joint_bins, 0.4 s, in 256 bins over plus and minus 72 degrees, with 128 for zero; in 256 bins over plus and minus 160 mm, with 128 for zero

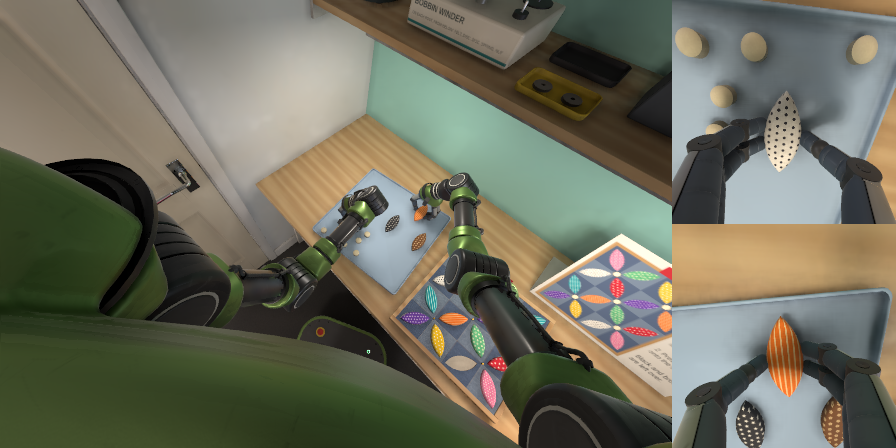R joints -3 37 42 40 -66 100, 688 -126 26, 0 0 -100, -35 -94 0, 33, tips 0 -24 145, 12 25 146, -12 26 146. L joints -21 13 79 -40 -92 -91, 540 125 28, 0 0 -100, 35 94 0, 32, tips 0 24 145, 12 -26 146, -12 -25 146. Torso joints 695. Base. Camera 96 22 882, 43 16 -89, 35 -94 0

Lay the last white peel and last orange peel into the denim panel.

120 126 145 128 90 104 36 128 127 129 128 128 128 128 128 128 119 114 158 129 126 105 35 128 130 129 128 128 128 128 127 129 128 128 128 128
